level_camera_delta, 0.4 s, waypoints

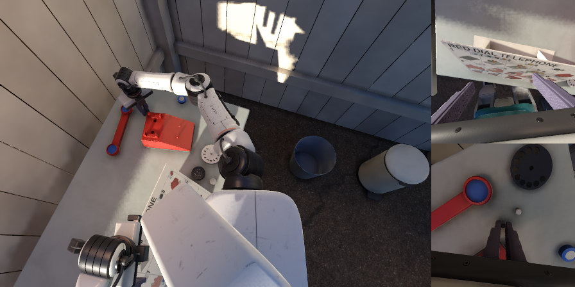R -333 1034 555, 0 100 0, 76 0 65, 10. L -201 740 -22, 0 100 0, 3 0 100, 128. Base. Camera 1058, -1 93 36, 100 1 0

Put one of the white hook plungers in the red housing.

R518390479500546501490 B500500500
